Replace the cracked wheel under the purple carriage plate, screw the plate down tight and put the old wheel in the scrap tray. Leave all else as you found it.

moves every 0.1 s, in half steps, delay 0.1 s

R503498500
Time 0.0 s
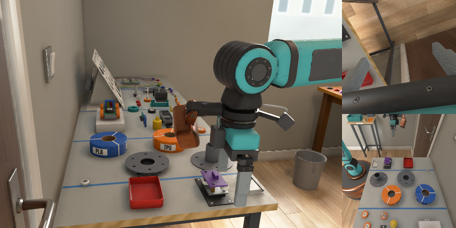C519 R531579376500600500510500401110

R501498509500514500500
R502500523500534500500
R502504545500566500500
R503508566500598500460
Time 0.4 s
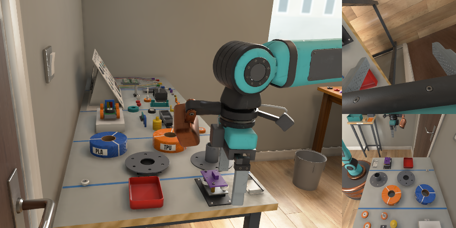C519 R531580378500600500500500400110

R505512583500620500460
R504514588500632500460
R505514590500634500460
R505516590500636500464
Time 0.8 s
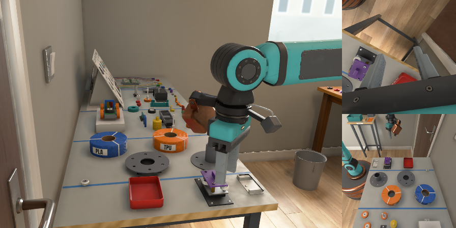C519 R532581389500600499446500416050

R505518590502636499500
R503520591502636499500
R502524589502636499500
R504524588503636500500
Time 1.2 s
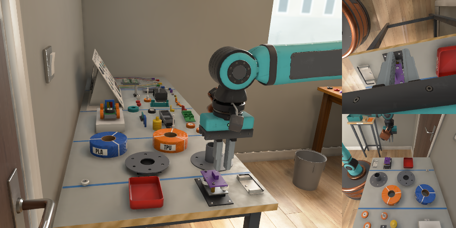C519 R532585405500600499401500486014

R505528587502638499500
R506532584502638499500
R502540579500638500500
R503548574500636500500
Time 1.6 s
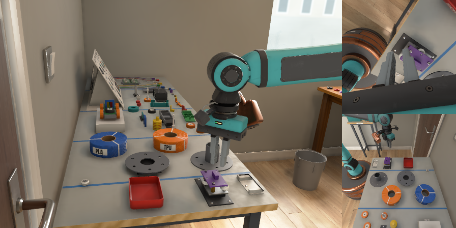C519 R533590419500600499419500559014

R503550559500622500500
R503546542502602499500
R503534525502570499500
R504520512502540499500
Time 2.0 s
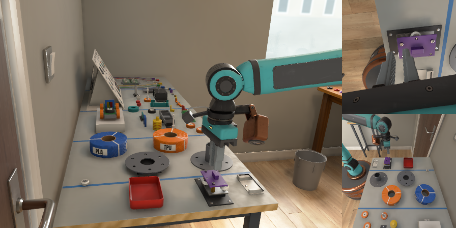C519 R533597428500600499467501595014

R503508505
hold
hold
hold
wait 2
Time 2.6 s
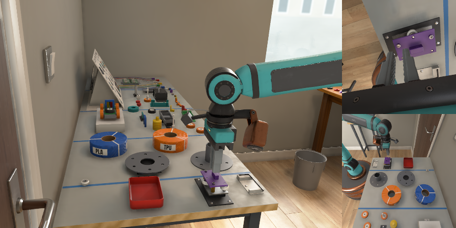C519 R533600430500600500484500599014

R502496499
R504494499
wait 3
R502500499
R502512499
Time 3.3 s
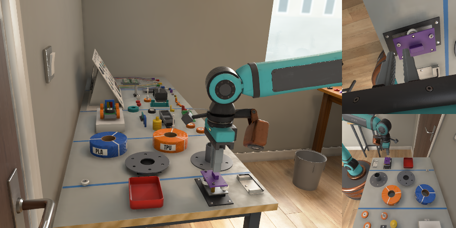C519 R533600430500600500484500599014

R502524499
R502534499
R502538499
R502538499
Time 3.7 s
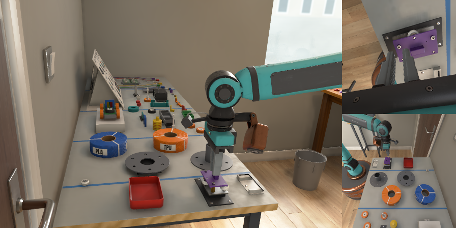C519 R533603429500600500484500599014

R502534499
R500528500
R502522499
R502514499
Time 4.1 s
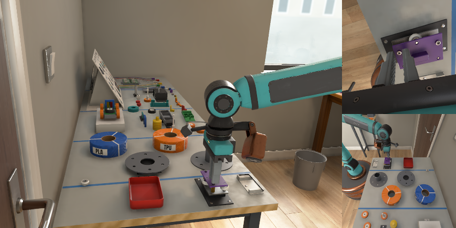C519 R533609429500600500484500599014

hold
hold
hold
R501498502500500503486
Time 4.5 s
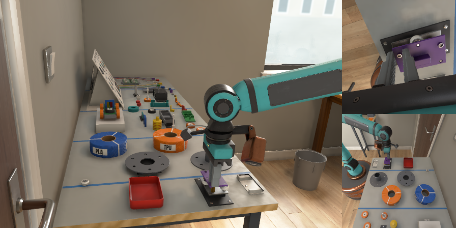C519 R533611429500600500484500599014

hold
hold
R502498499500500500500
R502498499500492500500
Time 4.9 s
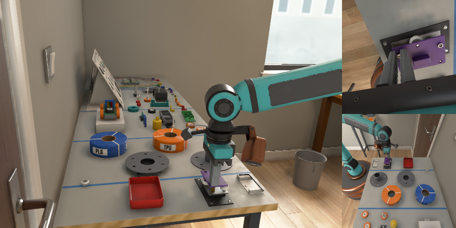C519 R533611429499600500484500599007

R502498499500452500500
R502498499500408500500
R502498499500374500500
R502500499500366500500
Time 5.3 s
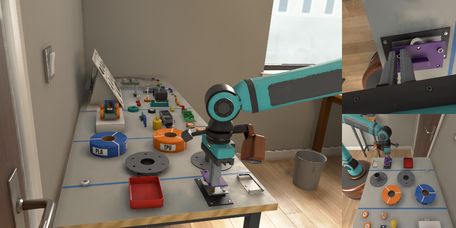C519 R533611429500600500472500596007

R503500500501400502500
R503500500501442502500
hold
hold
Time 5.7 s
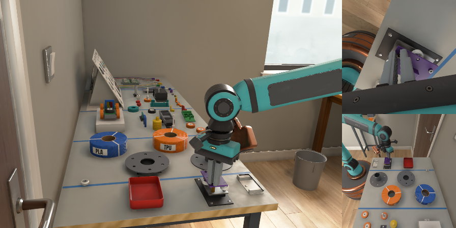C519 R533611429500600499417500557007

hold
hold
R502500499502458499500
R502500499502416499500
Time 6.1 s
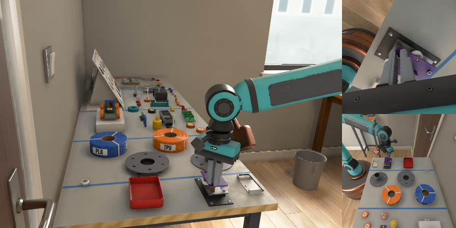C519 R533611429499600500416500554007

R502500499502380499500
R502500499500368500500
R502500499500364500500
R502500499500362500500
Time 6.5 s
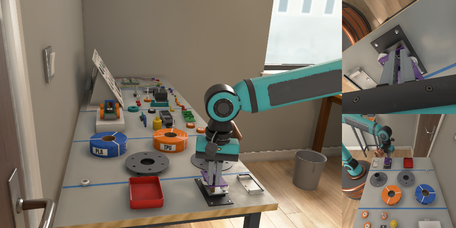C519 R533611429500600500401500511007

R502500499498362501500
R502500499498362501500
R502500499498362501500
R502500499500362503500
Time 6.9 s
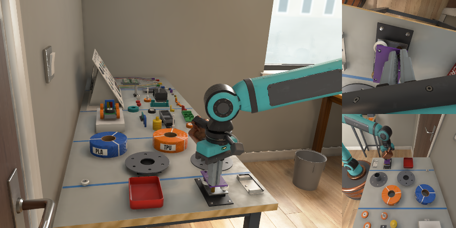C519 R533611429501600500427500431007

R502500499500362503500
R502500499500362503500
R502500499500362500500
R502500499500362500500
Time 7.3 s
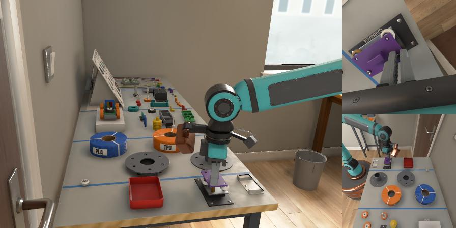C519 R533611429500600500496500400007

R502500499500362500500
R502500499500362500500
R502500499500362500500
R502500499500362500500
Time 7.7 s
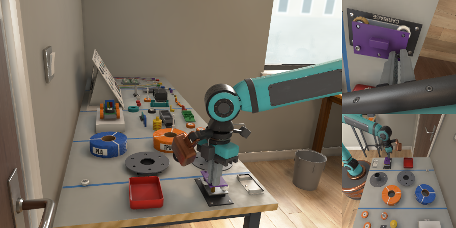C519 R533611429500600500567500426007

R502500499500362500500
R502500499500362500500
R502500499499362498500
R502500499499362498500
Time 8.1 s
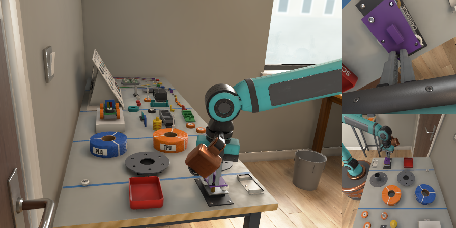C519 R533611429500600500599501485007

R502500499500362500500
R502500499500362500500
R502500499500362500500
R502500499500368500500
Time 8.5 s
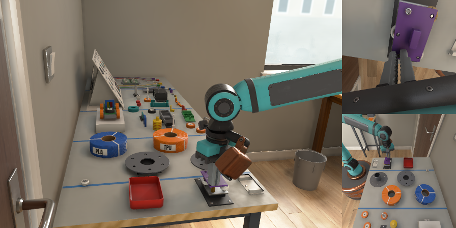C519 R533611429499600500575500566007

R502500499500404500500
R502500499502454499510
R502500499502526499508
R502500499502586499500
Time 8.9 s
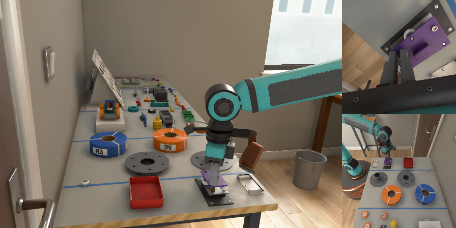C519 R533611429500600500526500597011

R503498500500626500500
R503498500500642500500
R503498500498648501500
R503498500500648500500
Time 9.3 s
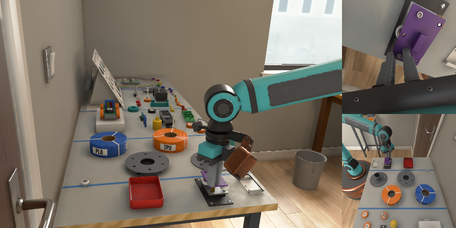C519 R533611429500600500574500568015

R503498500501650502500
R502498499501648502500
R502498499501650502500
R502498499498648501500
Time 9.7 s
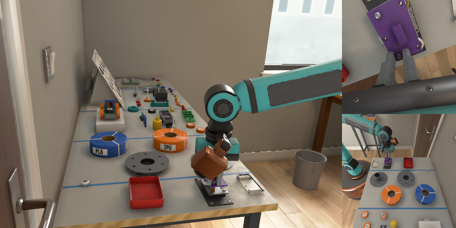C519 R533611429500600500600500491015

R503498500498650501500
R503498500500648500500
R503498500500650500500
R502498499501648502500
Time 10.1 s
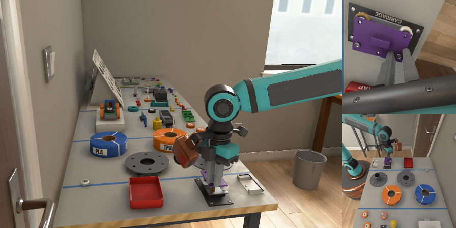C519 R533611429500600500568500426015

R502498499501648502500
R502498499500648500500
R502498499500650500500
R500498500500650500500
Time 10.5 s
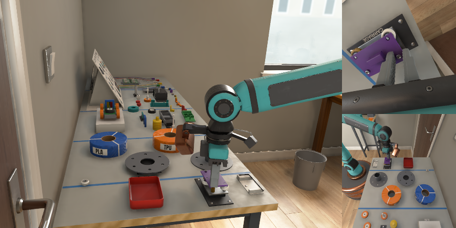C519 R533611429500600500481500402015

R502498499502650499500
R502498499500648500500
R502498499500648500500
R503498500500648500500
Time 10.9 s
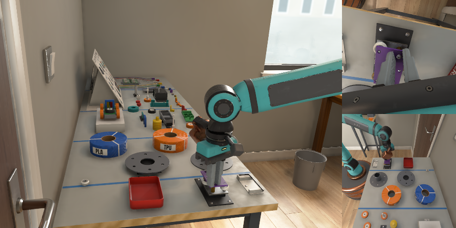C519 R533611429500600500420500440015

R501498502500650500500
R501498502500650500500
R500498500500650500500
R502498499500648500500
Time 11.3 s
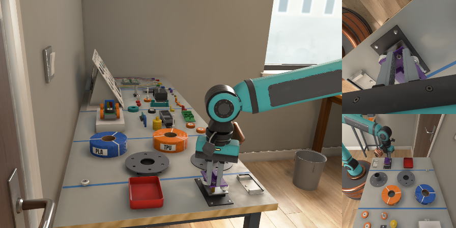C519 R533611429500600500405500530015

R502498499499648498500
R503498500499640498500
R503498500500602500500
R503498500500558500500
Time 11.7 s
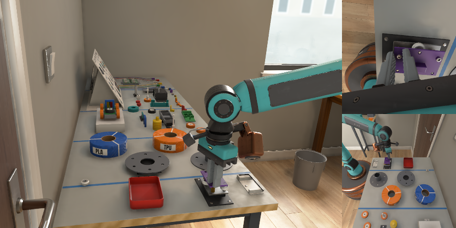C519 R533612429500600500457500590015

R502498499
hold
hold
hold
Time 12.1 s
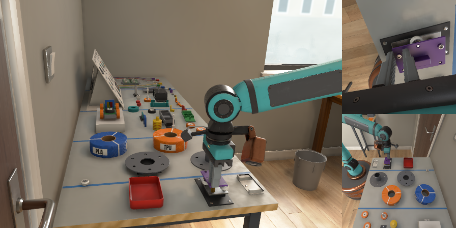C519 R533612429500600500482500598015

R502498499500454500486
R503498500500406500500
R503498500500370500500
R503498500500356500500
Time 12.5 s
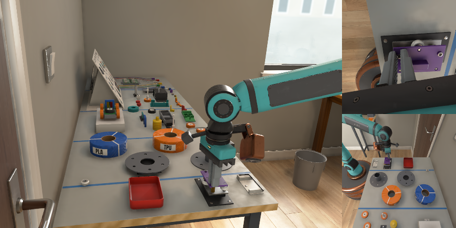C519 R533612429500600500463500593008

R503498500500352500500
R503498500500352500500
R502498499500352500500
R502498499500352500500
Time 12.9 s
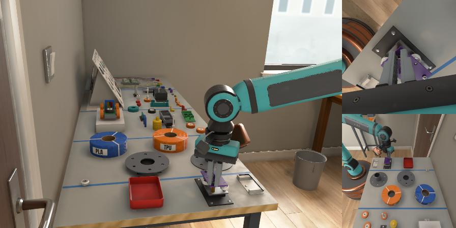C519 R533612429500600500404500527007

R502498499501350502500
R502498499501350502500
R502498499500350500500
R502498499500352500500
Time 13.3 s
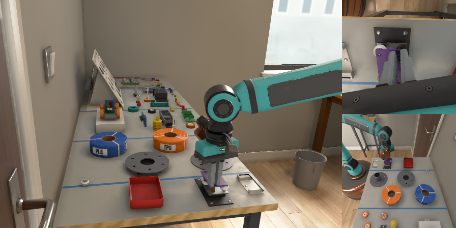C519 R533611429500600500416500446007

R502498499498352501500
R502498499498352501500
R502498499498350501500
R502498499500350500500
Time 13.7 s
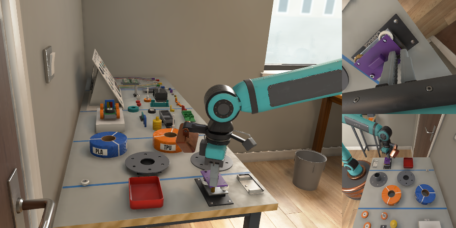C519 R533611429500600500483500401007

R502498499500350500500
R502498499500352500500
R502498499499352498500
R502496499499352498500
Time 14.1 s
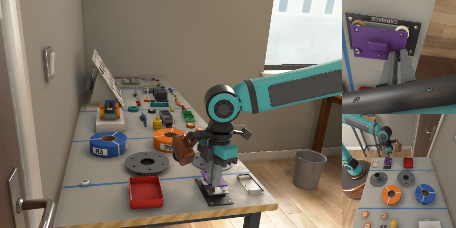C519 R533611429500600501554501416007

R502496499499350498500
R502496499497350500500
R502496499497350500500
R502496499499352498500
